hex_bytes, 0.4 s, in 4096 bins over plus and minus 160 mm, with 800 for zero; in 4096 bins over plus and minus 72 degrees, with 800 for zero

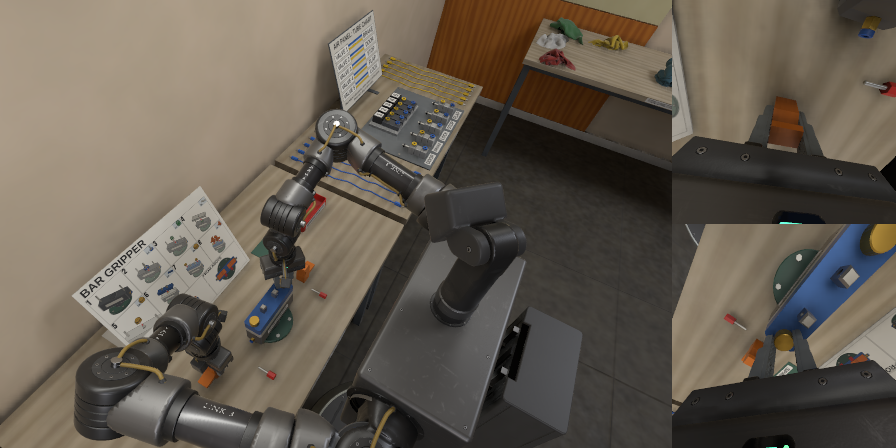R -63 953 577, 0 100 0, -92 0 -40, 25. L -227 1051 368, 0 100 0, 88 0 -47, 30. Base. Camera 1886, 7 76 64, 100 -9 0

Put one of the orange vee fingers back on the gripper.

8008008007FE801D3DDEA800800800800800800CDD800800800
